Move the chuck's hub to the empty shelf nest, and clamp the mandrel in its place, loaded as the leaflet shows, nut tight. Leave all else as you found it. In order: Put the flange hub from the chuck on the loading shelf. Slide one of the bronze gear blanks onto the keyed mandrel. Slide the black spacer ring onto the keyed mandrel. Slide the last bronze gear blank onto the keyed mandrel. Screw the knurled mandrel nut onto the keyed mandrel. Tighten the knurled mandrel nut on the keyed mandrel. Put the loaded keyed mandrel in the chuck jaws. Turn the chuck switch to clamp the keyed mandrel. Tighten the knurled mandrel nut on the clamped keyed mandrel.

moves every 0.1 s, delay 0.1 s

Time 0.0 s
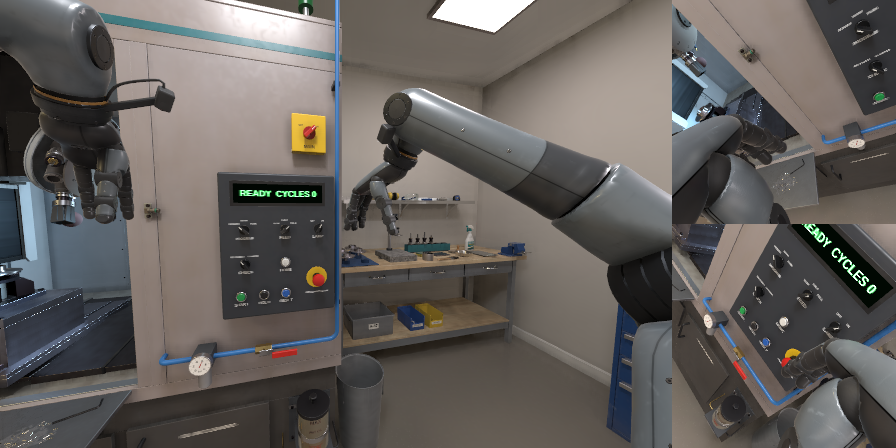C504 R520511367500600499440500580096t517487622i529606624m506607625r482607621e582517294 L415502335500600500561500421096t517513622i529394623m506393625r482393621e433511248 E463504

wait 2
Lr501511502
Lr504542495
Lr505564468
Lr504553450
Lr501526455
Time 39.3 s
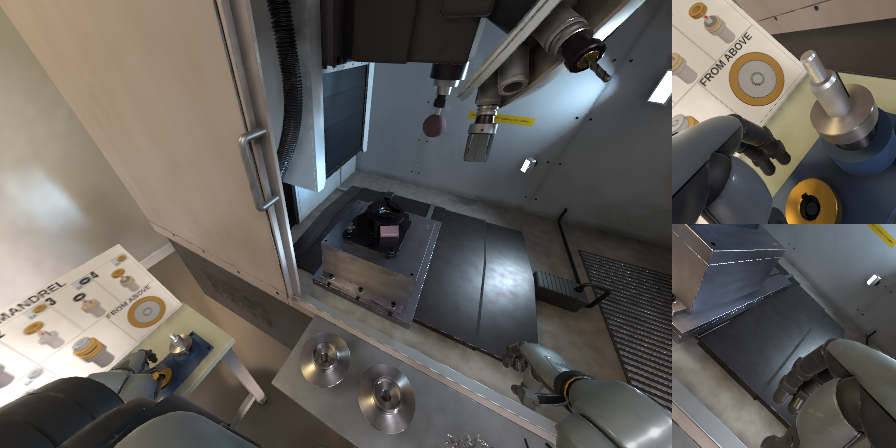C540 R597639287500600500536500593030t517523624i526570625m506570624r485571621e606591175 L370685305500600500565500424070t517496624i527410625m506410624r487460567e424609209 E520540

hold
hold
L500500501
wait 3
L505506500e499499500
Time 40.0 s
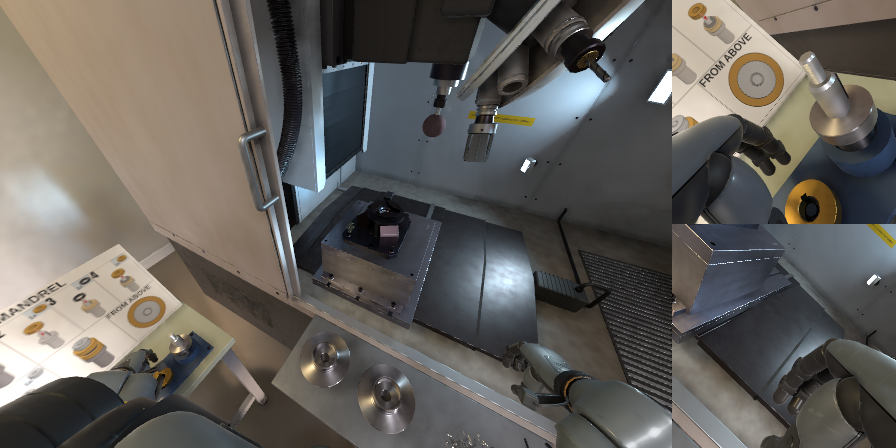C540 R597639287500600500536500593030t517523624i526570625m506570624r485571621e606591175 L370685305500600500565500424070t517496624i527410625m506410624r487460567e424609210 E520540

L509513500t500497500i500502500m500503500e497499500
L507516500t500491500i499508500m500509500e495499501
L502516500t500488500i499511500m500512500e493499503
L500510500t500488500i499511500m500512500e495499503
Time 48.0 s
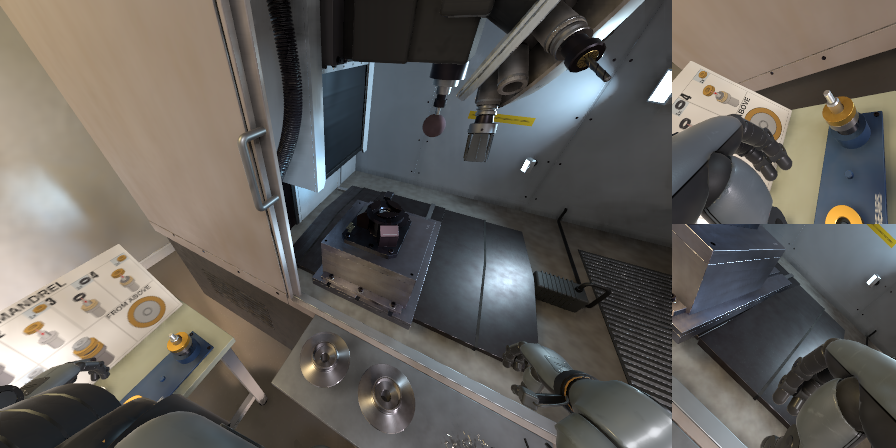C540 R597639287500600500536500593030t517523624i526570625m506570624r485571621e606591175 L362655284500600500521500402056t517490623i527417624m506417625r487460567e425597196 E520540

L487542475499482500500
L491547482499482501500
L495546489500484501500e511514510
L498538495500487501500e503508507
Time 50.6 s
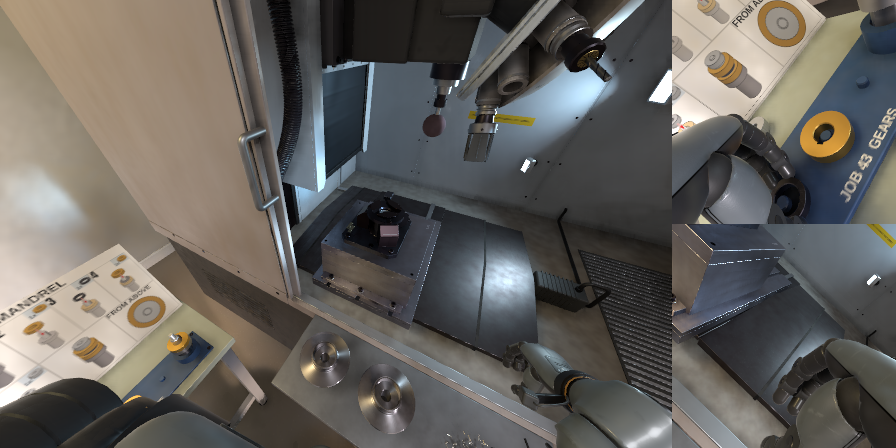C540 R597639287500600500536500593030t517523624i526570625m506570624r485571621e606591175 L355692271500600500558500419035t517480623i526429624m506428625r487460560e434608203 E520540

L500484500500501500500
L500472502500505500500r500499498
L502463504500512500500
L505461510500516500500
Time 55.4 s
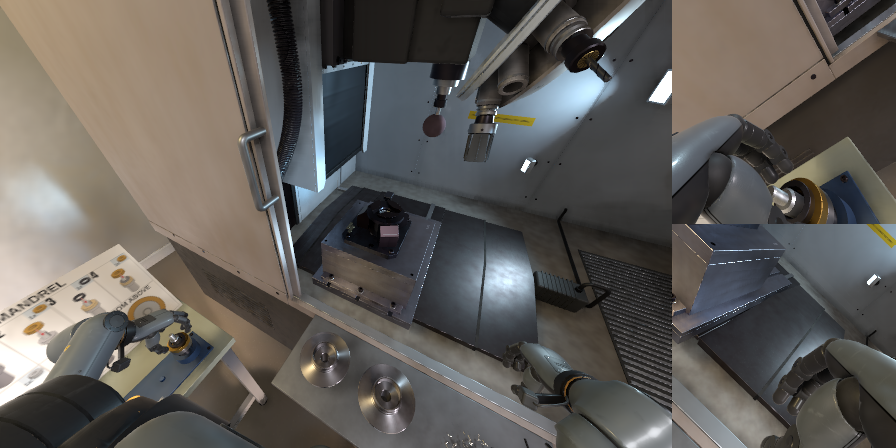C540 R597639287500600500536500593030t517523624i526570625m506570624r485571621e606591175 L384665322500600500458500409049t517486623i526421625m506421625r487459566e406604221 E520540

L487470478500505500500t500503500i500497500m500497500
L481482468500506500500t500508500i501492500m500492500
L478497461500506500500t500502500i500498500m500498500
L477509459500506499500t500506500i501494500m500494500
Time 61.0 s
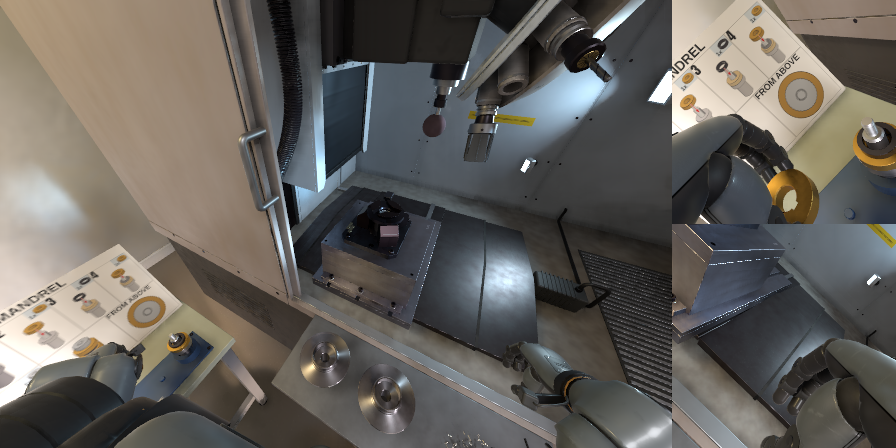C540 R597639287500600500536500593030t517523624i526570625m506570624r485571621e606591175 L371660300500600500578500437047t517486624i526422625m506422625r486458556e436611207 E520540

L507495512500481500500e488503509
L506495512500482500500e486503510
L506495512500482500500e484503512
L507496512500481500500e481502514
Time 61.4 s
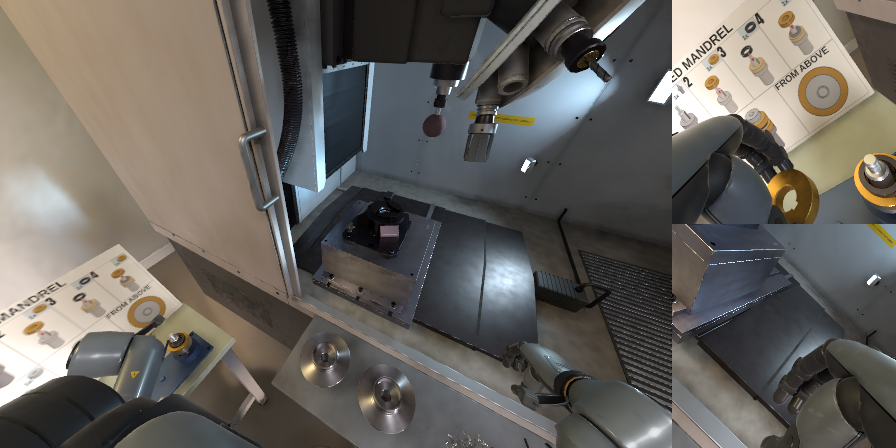C540 R597639287500600500536500593030t517523624i526570625m506570624r485571621e606591175 L374658306500600500592500462047t517486624i526422625m506422625r486458556e431613211 E520540

L507497512500481500500e480502517
L507497512500482500500e480502519
L507497512500482500500e487506523
L507497512499481500500e498512529
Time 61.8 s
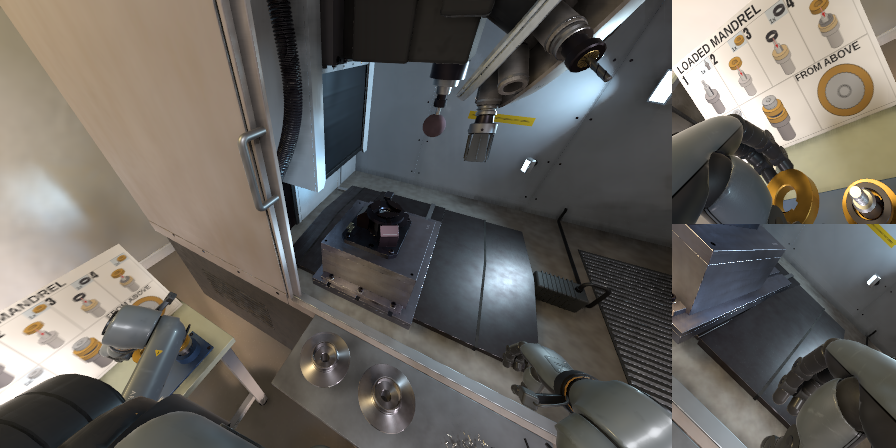C540 R597639287500600500536500593030t517523624i526570625m506570624r485571621e606591175 L377657311500600501599500490047t517486624i526422625m506422625r486458556e423614218 E520540

L507498513499481500500
L507499513500482500500
L508499512500482500500
L508499512500481500500
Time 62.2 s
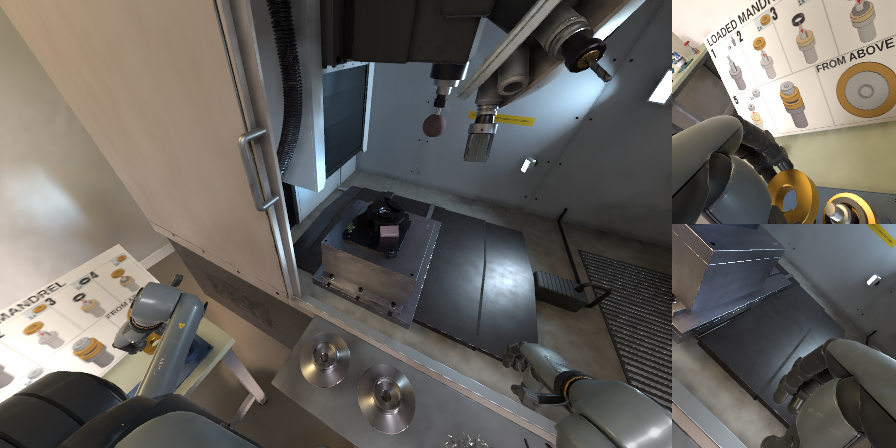C540 R597639287500600500536500593030t517523624i526570625m506570624r485571621e606591174 L380656316500600500598500519047t517486624i526422625m506422625r486458556e424619231 E520540

L507499512499482500500t502483497
L507500512499482500500
L507499512500483500500
L505499507500490500500
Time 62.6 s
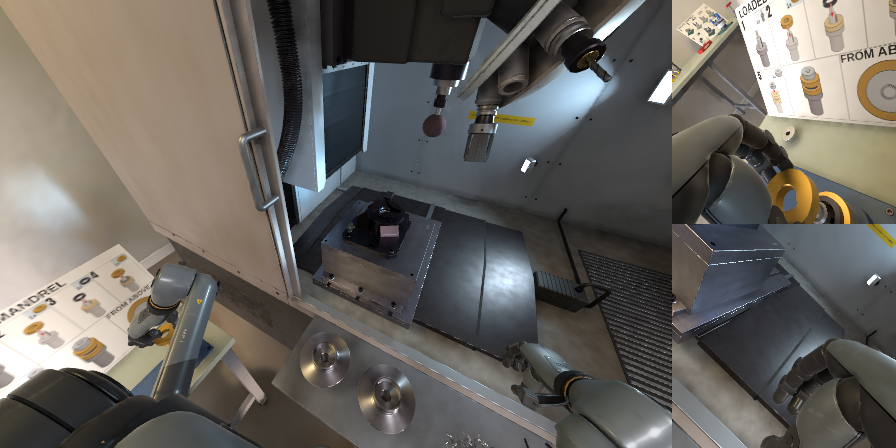C540 R597639287500600500536500593030t517523624i526570625m506570624r485571621e606591175 L383657322500600500589500546047t517486623i526422625m506422625r486458556e429624246 E520540

L501499502500497500500
hold
hold
L499507499
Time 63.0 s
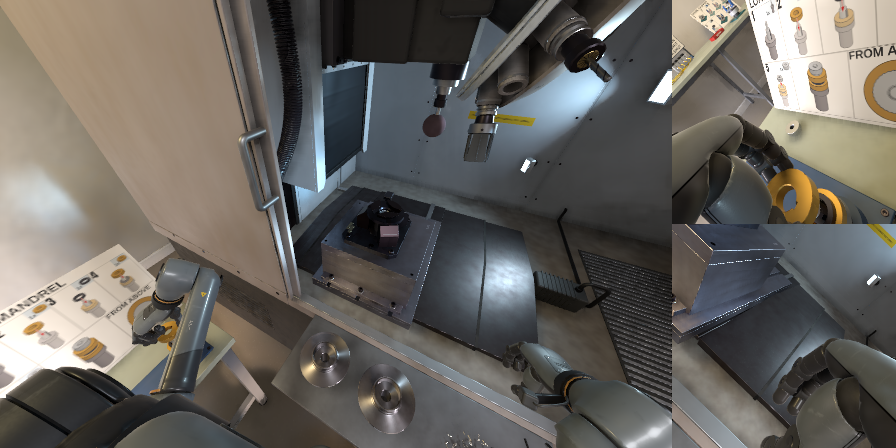C540 R597639287500600500536500593030t517523624i526570625m506570624r485571621e606591175 L384656323500600500586500551047t517486623i526422625m506422625r486458556e430624250 E520540

L497515500
L498518500
L500518499
L500517499
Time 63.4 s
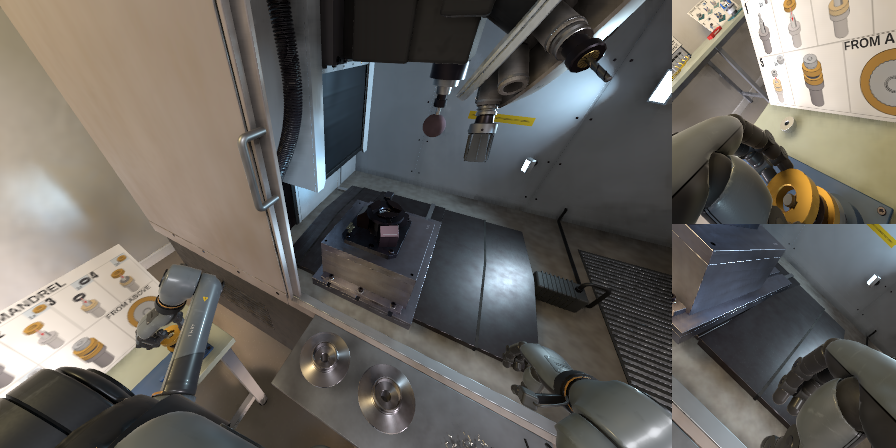C540 R597639287500600500536500593030t517523624i526570625m506570624r485571621e606591174 L383663323500600500586500551047t517486623i526422625m506422625r486458556e431624250 E520540

L500515499
L501509500
hold
hold
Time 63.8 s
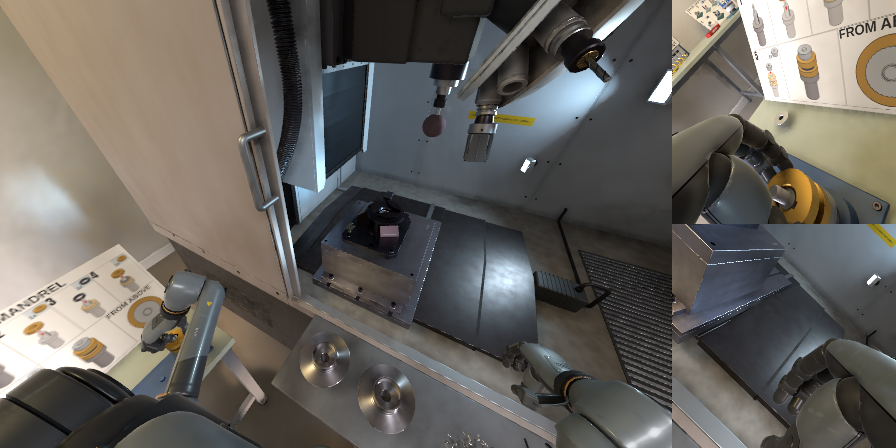C540 R597639287500600500536500593030t517523624i526570625m506570624r485571621e606591175 L383668323500600500586500551047t517486623i526422625m506422625r486458556e432625249 E520540

hold
L500502500t500492499i500504499m500504499
Lt500499500i500500501m500501500
Lt500501500i500499500m500499500
Lt500501500i500498500m500498500
Lt500502500i500498500m500498500
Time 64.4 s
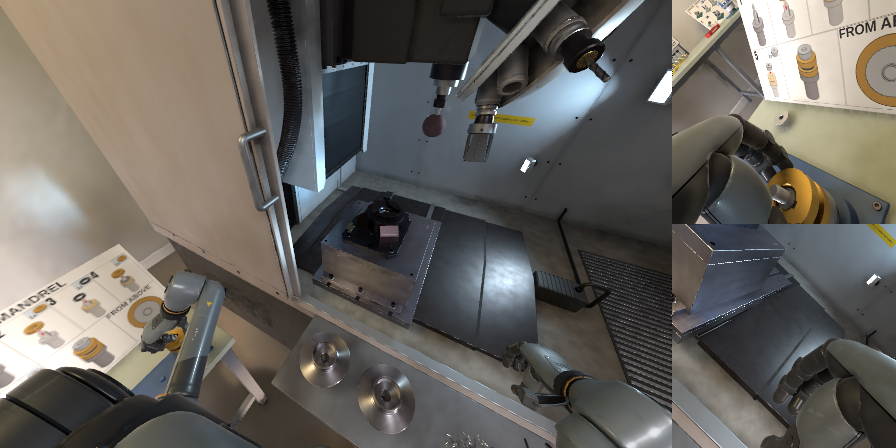C540 R597639287500600500536500593030t517523624i526570625m506570624r485571621e606591175 L383668323500600500586500551051t517488623i527421625m506420625r486458556e432625250 E520540

Lt500503500i500497500m500497500
Lt500505500i500495500m500495500r500501504
Lt500503500r500502506
Lr500502508
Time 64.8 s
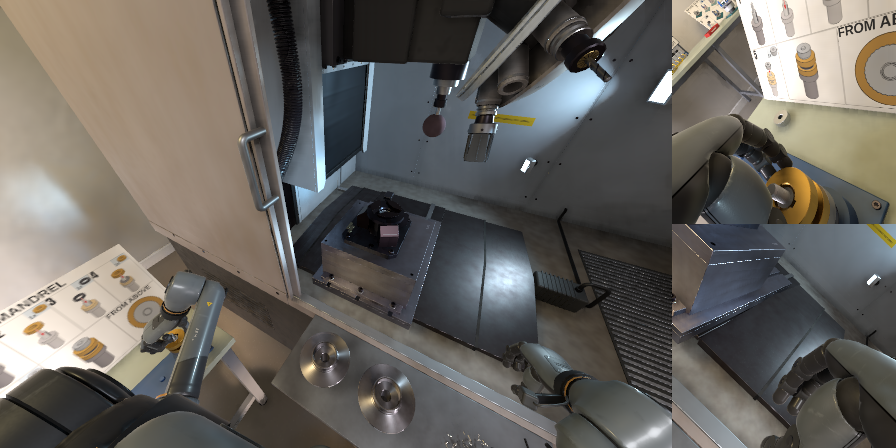C540 R597639287500600500536500593030t517523624i526570625m506570624r485571621e606591175 L383669323500600500586500551059t517492623i527416625m506416625r487459560e432625249 E520540

hold
L499493499r500500504
L498480499500499500500
L490472495
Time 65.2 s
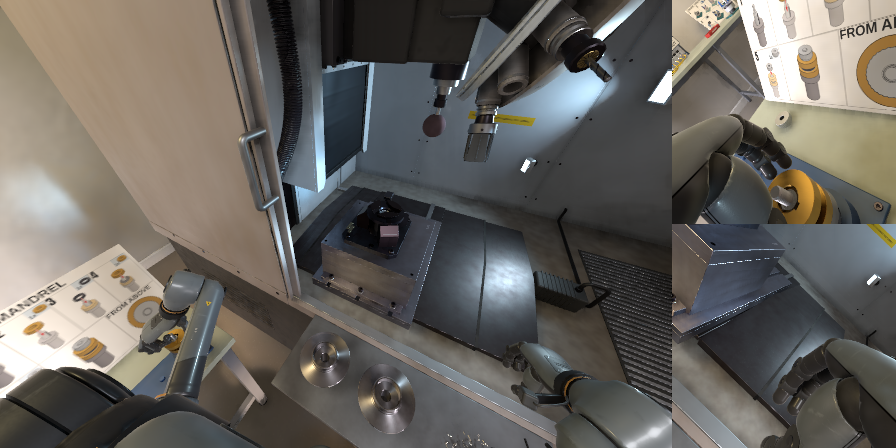C540 R597639287500600500536500593030t517523624i526570625m506570624r485571621e606591175 L382666322500600500586500551060t517492623i527415625m506415625r487460565e432625249 E520540

L478474487500499500500r500500501
L466483480500498500500t500499500
L460493477500498500500
L458502476t500497500i500501500m500501500
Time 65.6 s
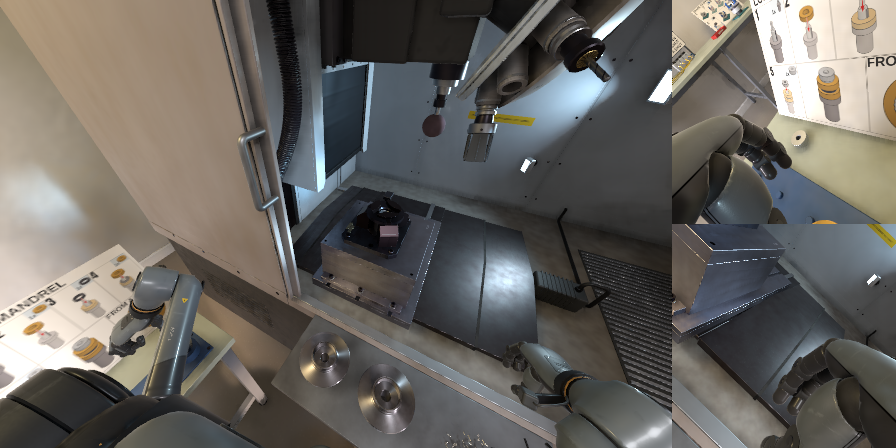C540 R597639287500600500536500593030t517523624i526570625m506570624r485571621e606591175 L371657317500600501585500553060t517492623i527415625m506415625r487460567e428623248 E520540

L458507476500499500500t500492500i500503500m500503500r500500499e484493487
L459511476500498500500t500498500i500501500m500501500r500501500e484493489
L460515476500498501500t500493500i500504500m500504500r500500499e487493492
L462519477500498501500t500502500i500501500m500501500r500500501e489494494
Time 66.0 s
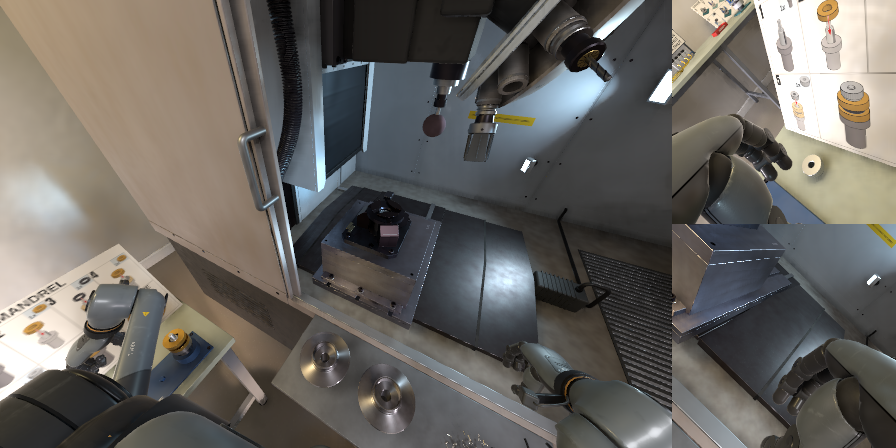C540 R597639287500600500536500593030t517523624i526570625m506570624r485571621e606591175 L353661306501600500583499555054t517487623i527417625m506417625r487460566e421620243 E520540

L464523479e489494496
L468529481500499501500i500499500
L473535484500498501500
L481536489
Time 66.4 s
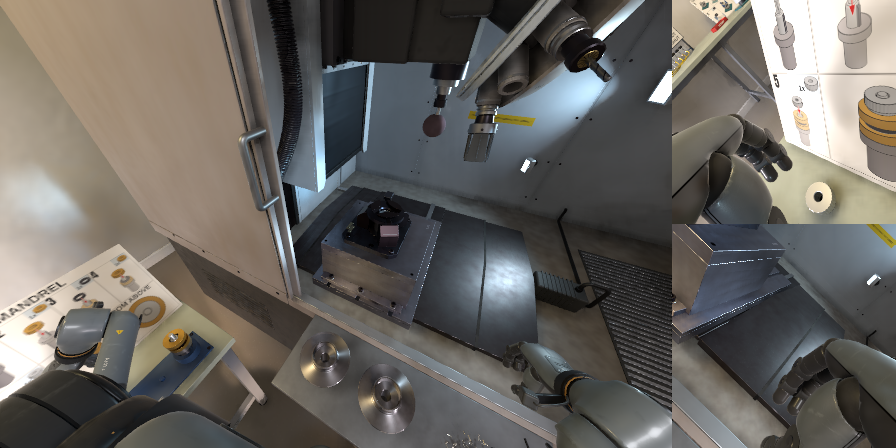C540 R597639287500600500536500593030t517523624i526570625m506570624r485571621e606591175 L337672297500600500582500557054t517488623i527418625m506418625r487460567e416618241 E520540

L490531495
L497521498
L500509499
L501502500
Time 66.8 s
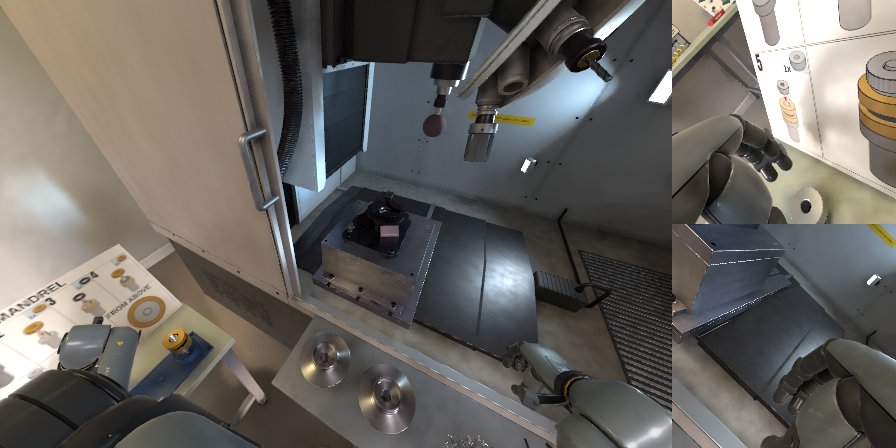C540 R597639287500600500536500593030t517523624i526570625m506570624r485571621e606591174 L333684295500600500582500558054t517489623i527418625m506418625r487460567e415618244 E520540

L501500500500499500500
hold
L500500501
L500506501
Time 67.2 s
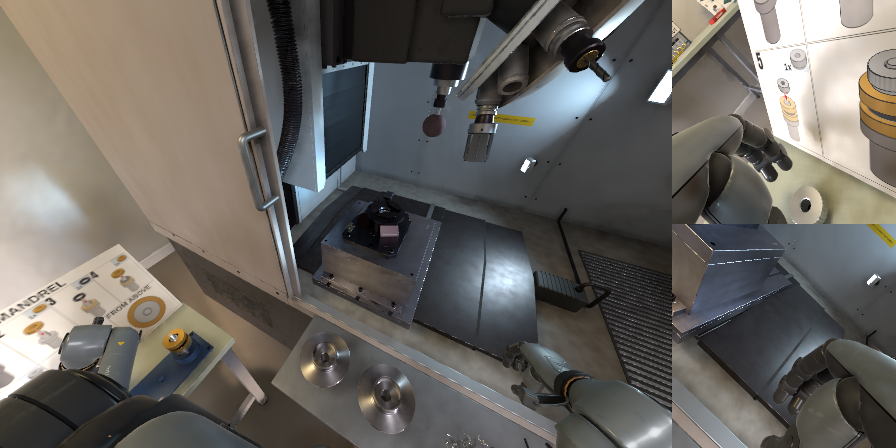C540 R597639287500600500536500593030t517523624i526570625m506570624r485571621e606591175 L333684295500600500581500559054t517489623i527418625m506418625r487460567e415618245 E520540

L500516501
L500521501t500494500i499506500m500506500
L499521501t500488500i499511500m500511500
L499515501t500488500i499512500m500512500
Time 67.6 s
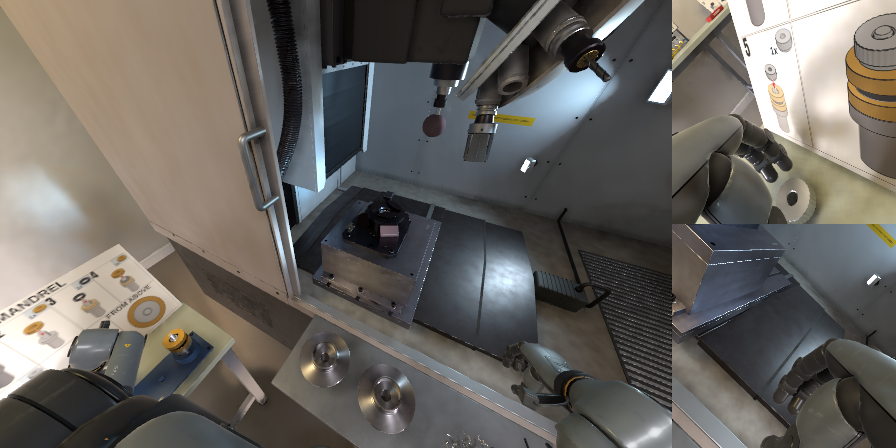C540 R597639287500600500536500593030t517523624i526570625m506570624r485571621e606591175 L333691295500600500581500558049t517486623i527420625m506420625r487460567e415618247 E520540

Lt500489500i499512500m500512500
Lt500491500i499513500m500509500
L501501499t500497499i500501499m500502499r500500499
Lt501490497i500502498m500503497r500500497
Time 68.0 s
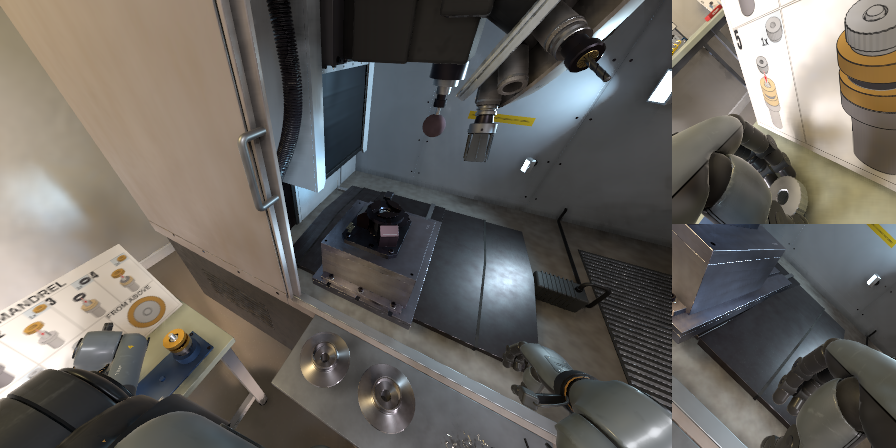C540 R597639287500600500536500593030t517523624i526570625m506570624r485571621e606591175 L332693296500600500581500558032t517480624i525431626m506430626r487460567e415618249 E520540

Lt502484496i500504498m500505497
Lt501488497i500504499m500505498r500500497
Lt501489498i500506499m500507498r500500497
Lt501490498r500500497
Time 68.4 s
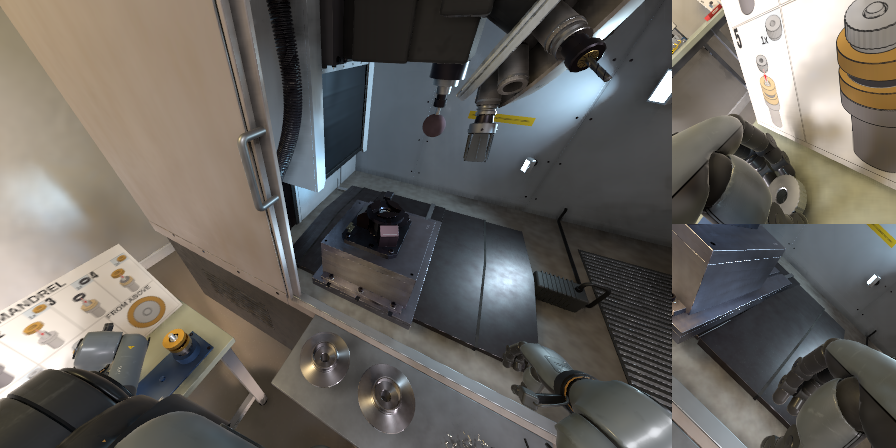C540 R597639287500600500536500593030t517523624i526570625m506570624r485571621e606591175 L333693295500600500581500558032t517478623i526430625m506429624r487460563e415618249 E520540

Lr500500497
L500499500r500500497
L500490500
L501479501500501500500i500505499r500499497
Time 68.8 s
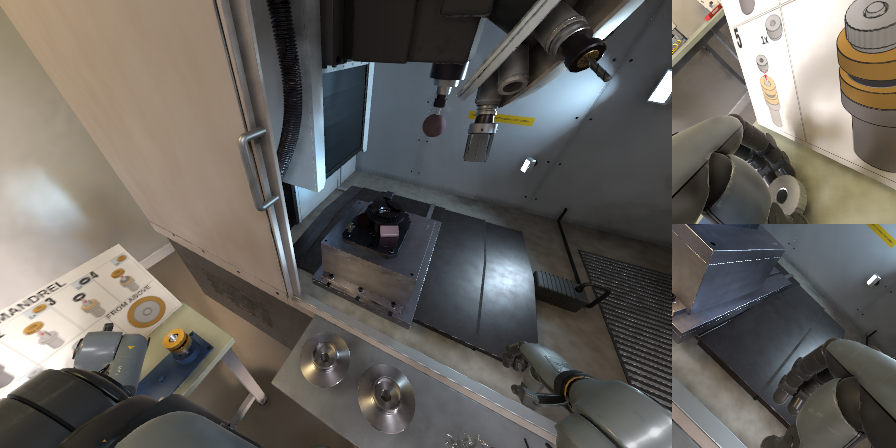C540 R597639287500600500536500593030t517523624i526570625m506570624r485571621e606591175 L333693295500600500581500558032t517478623i526430624m506429624r487460560e415618249 E520540

L506469504500505500500e501499482
L513463508500508500500t501489498e503499478
L522464512500510500500t501487498i500506499r500499499
L529467517500510500500t501486497i500507499m500508498
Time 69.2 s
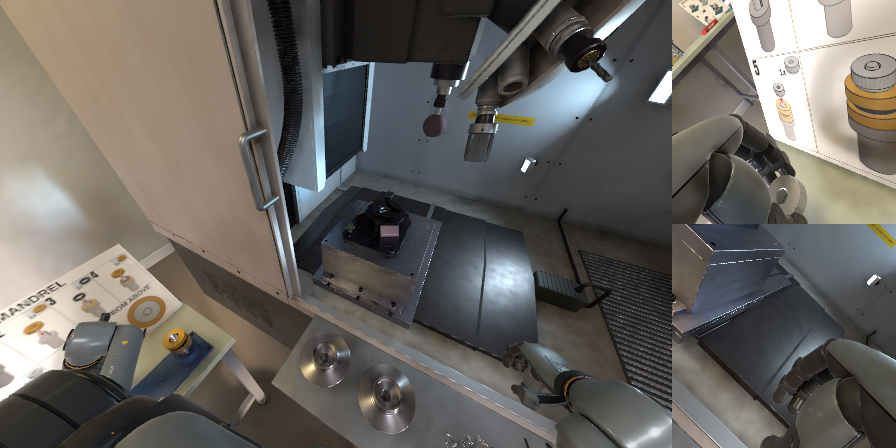C540 R597639287500600500536500593030t517523624i526570625m506570624r485571621e606591175 L337679298500600500586500551032t517478623i526430624m506429624r487459557e416618242 E520540

L533471520500510500500t501485497r500499499
L536475522500511499500
L538478522500511499500
L539480523500510500500e507502496
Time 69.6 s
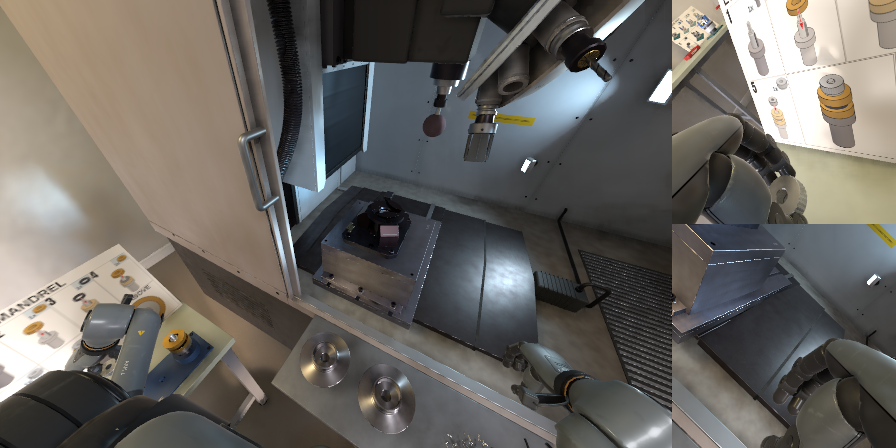C540 R597639287500600500536500593030t517523624i526570625m506570624r485571621e606591175 L355666307500600500594500535031t517478623i526430625m506429625r486458556e422620236 E520540

L539482523500510500500
L539484523500511499500
L540485524500511499500
L539486523500510500500
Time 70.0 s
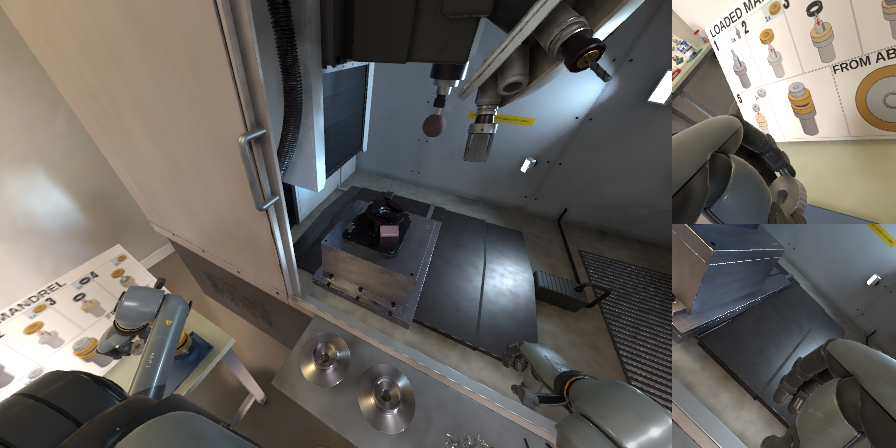C540 R597639287500600500536500593030t517523624i526570625m506570624r485571621e606591175 L370659316500600500598500521031t517478623i526430625m506429625r486458556e424620235 E520540

L532489519500508500500
L523492514500506499500e500501505
L512496507
hold
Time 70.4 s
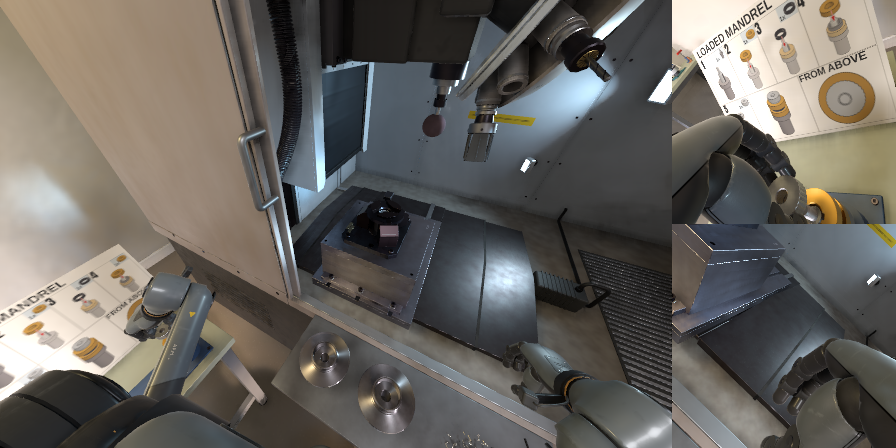C540 R597639287500600500536500593030t517523624i526570625m506570624r485571621e606591175 L383655323500600500599500510031t517478623i526430625m506429625r486458556e426622237 E520540

L500500500
hold
L500500500
L501506500
L501511500
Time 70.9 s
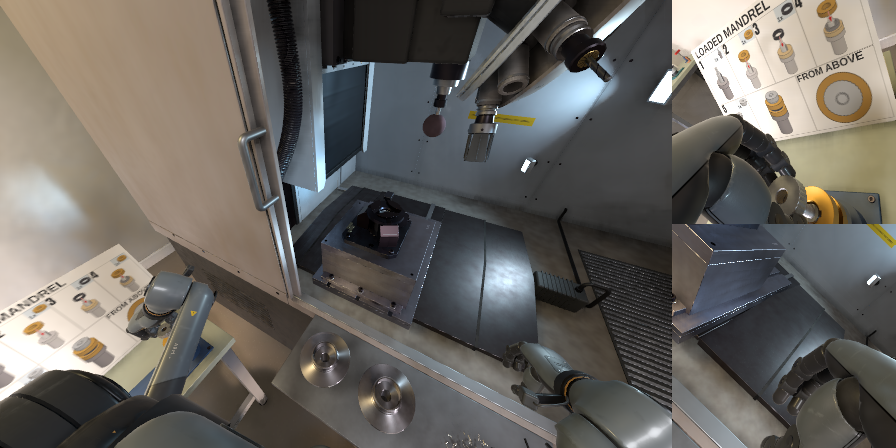C540 R597639287500600500536500593030t517523624i526570625m506570624r485571621e606591175 L383655323500600500599500510031t517478623i526430625m506429625r486458556e426622238 E520540

L501512499500501500500
L500511499
L500511500
L500510500
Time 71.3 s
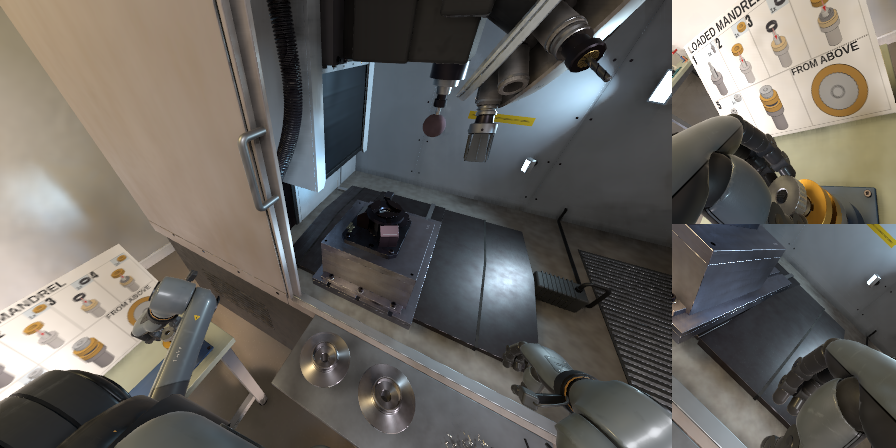C540 R597639287500600500536500593030t517523624i526570625m506570624r485571621e606591175 L383661323500600500600500510031t517478623i526430625m506429625r486458556e427622237 E520540

L500506500
hold
hold
L500500500500516500500
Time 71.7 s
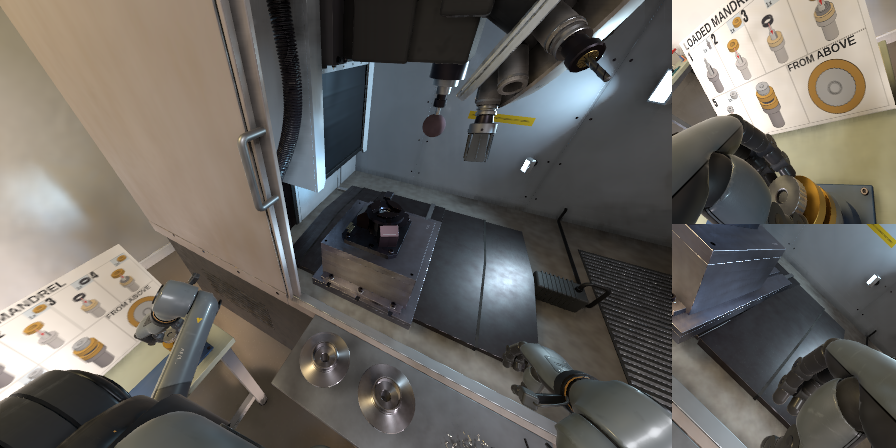C540 R597639287500600500536500593030t517523624i526570625m506570624r485571621e606591175 L383663323500600500600500510031t517478623i526430625m506429625r486458556e428622237 E520540

L499500500500533500500e481484466
L499500499500543500500
L499500499501548500500e469467458
L498500500501551500500
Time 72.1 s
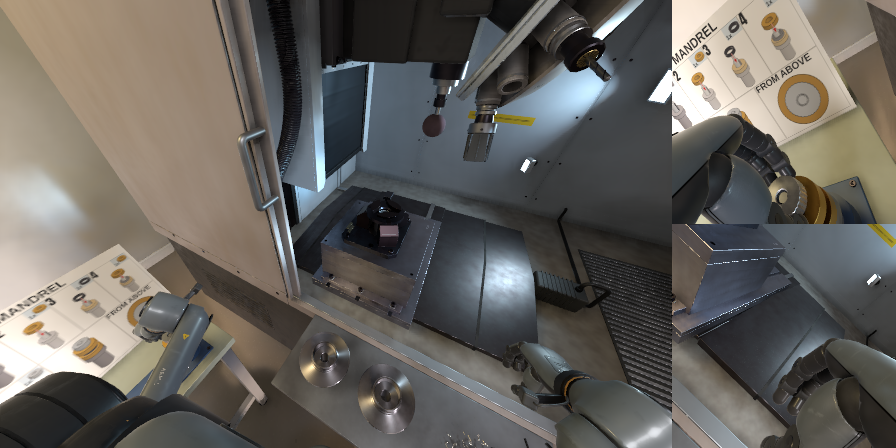C540 R597639287500600500536500593030t517523624i526570625m506570624r485571621e606591175 L383663324500600499591500459031t517478623i526431625m506430625r486458556e417612221 E520540

L498500501500551499500
L498499501501551499500e451444484
L498499501501550500500
L498499500501543500500e453438511
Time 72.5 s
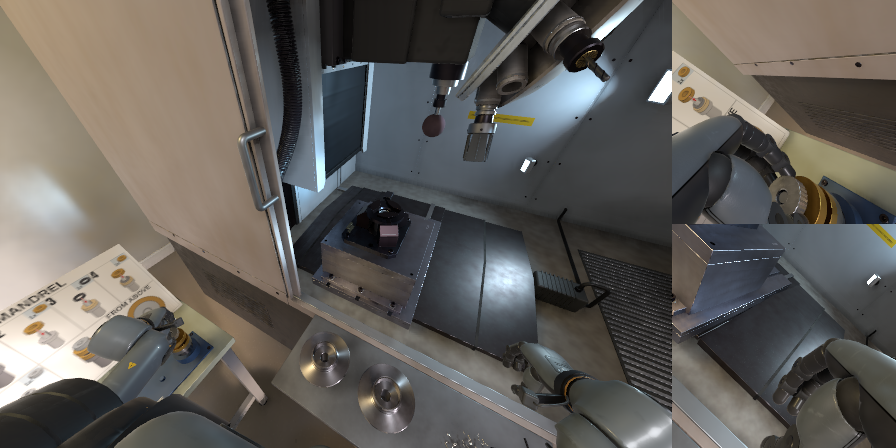C540 R597639287500600500536500593030t517523624i526570625m506570624r485571621e606591175 L383663323500600499537500407031t518478623i526431625m506430625r486458556e396588215 E520540

L498499501501535499500e464448519
L499499501501531499500e468449528
L499499502500528500500e470444539
L498499502500523500500e478452540
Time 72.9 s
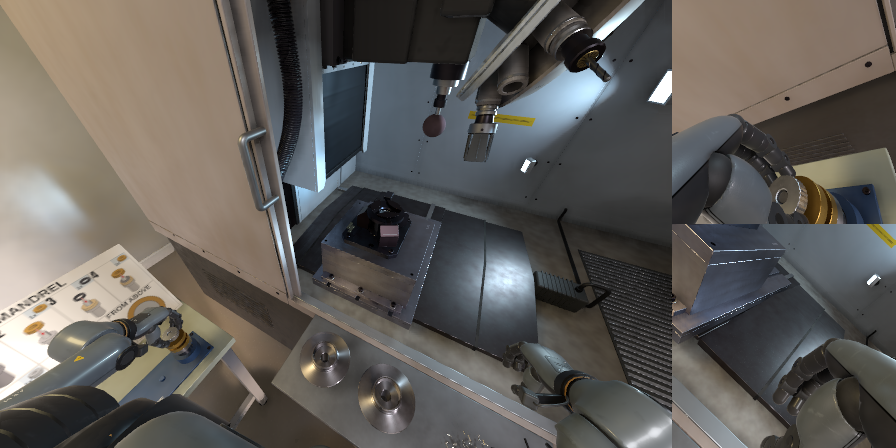C540 R597639287500600500536500593030t517523624i526570625m506570624r485571621e606591175 L384663323500600500489500401031t518478623i526431625m506430625r486458556e385571222 E520540

L498499502500519500500e490479525
L499499502500519500500e500510505
L500499501500520500500e506529494
L500499501500526500500
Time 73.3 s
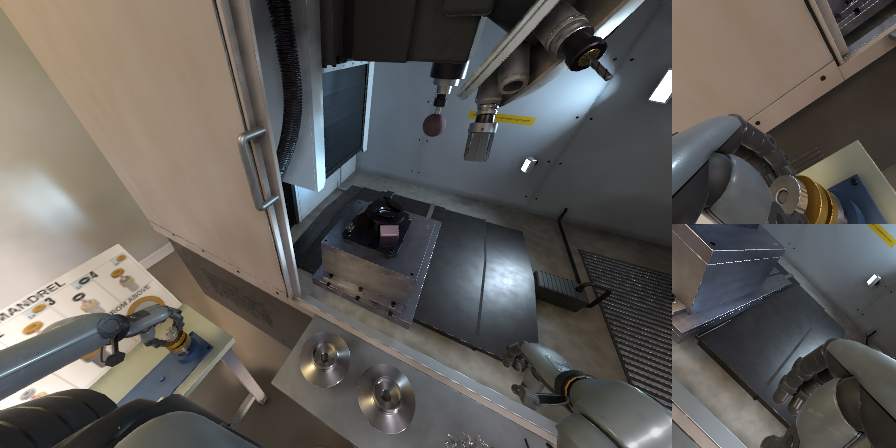C540 R597638287500600500536500593030t517523624i526570625m506570624r485571621e606590174 L383663323499600500459499409031t518478623i526430625m506430625r486458556e380562231 E520540

L500500501500538499500t499485496
L500500502500548499500
L500499503500551499500
L500500503500549500500t500492499i500504499m500504499
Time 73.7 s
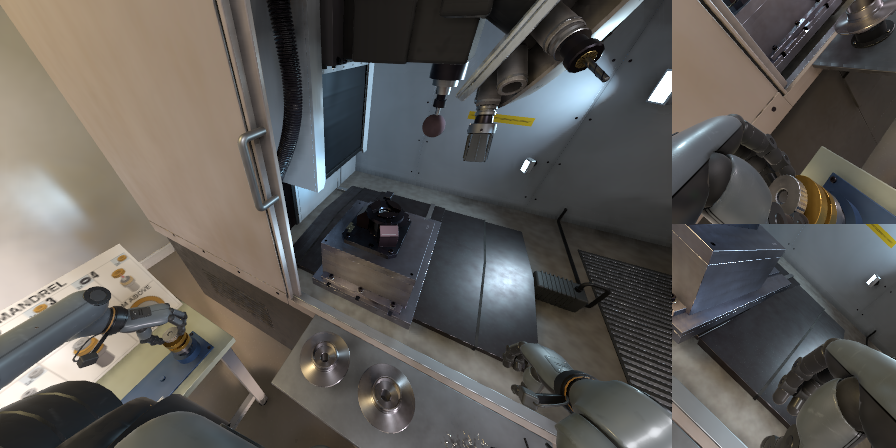C540 R597639287500600500536500593030t517523624i526570625m506570624r485571621e606591175 L383664323500600500417500444031t517478623i526430625m506430625r486458556e382574237 E520540

L500500502500544500500t500499500i500501500m500501500
L500499501500529500500t501501500i500499500m500499500e499501529
L500499501500505500500t500501500i500498500m500498500
L500500501499485500500t500502500i500498500m500497500
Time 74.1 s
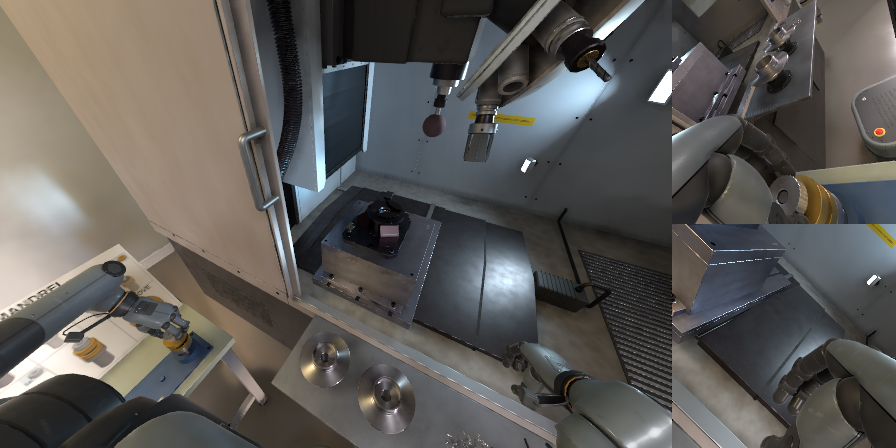C540 R597639287500600500536500593030t517523624i526570625m506570624r485571621e606591175 L383663323500600500400500501034t518480623i526430625m506429625r486458556e382577251 E520540

L500500500500471500500t499502500i500497500m500497500
L500499500500462500500t499506500i501492500m500494500r500501503
L500499499500456500500r500501505e501489463
L499499500500453500500t499503500i500496500r500500506
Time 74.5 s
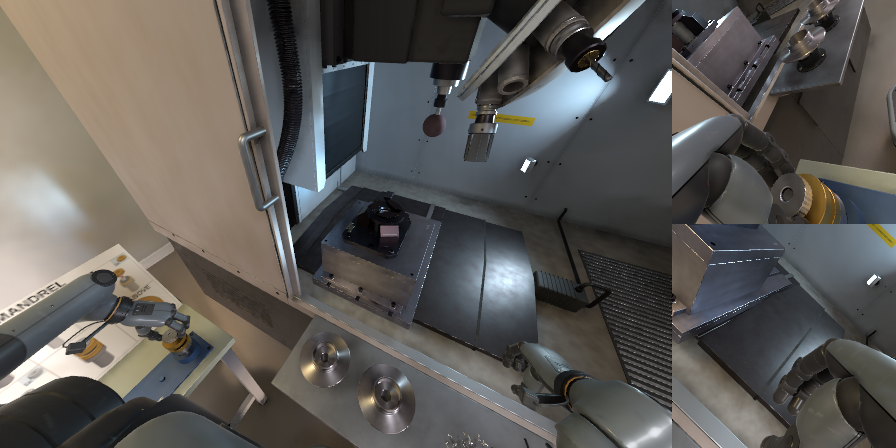C540 R597639287500600500536500593030t517523624i526570625m506570624r485571621e606591175 L383663323500600500407500464041t518482623i526425625m506425625r487458557e382576242 E520540

L499500499500455500500r500501506e505490465
L499500499501458501500r500501505e508498468
L500500500501461501500t500499500r500501504e515513467
L501499500501464500500e524530467
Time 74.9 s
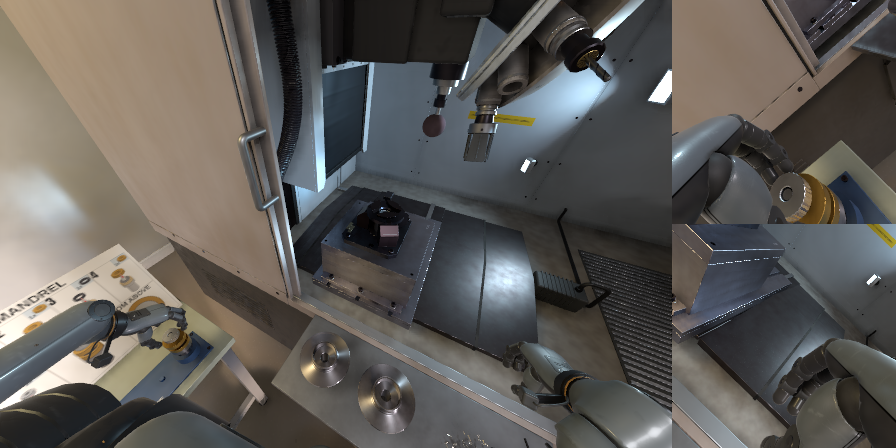C540 R597639287500600500536500593030t517523624i526570625m506570624r485571621e606591175 L383664323499600499457499410048t517486623i526421625m506422625r487459565e385574224 E520540

L501499501501463500500
L501500501501460501500e547556475
L501501501501458501500
L501501500500454501500
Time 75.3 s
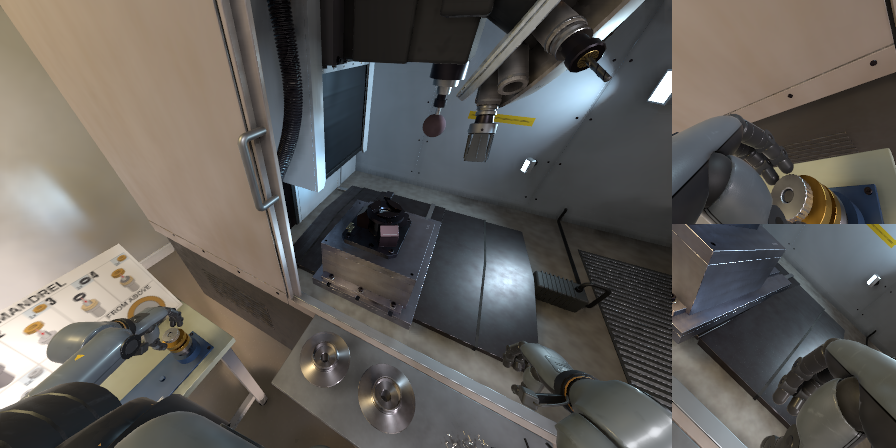C540 R597639287500600500536500593030t517523624i526570625m506570624r485571621e607591175 L383663323500600500506500400047t517485623i526421625m506422625r487459566e397590215 E520540

L501501500499451501500
L502501500499450501500e543540520
L502502500499450501500t500498500i500503500m500503500e521525525
L500501501499450501500t500495500i499506500m500506500e507518531
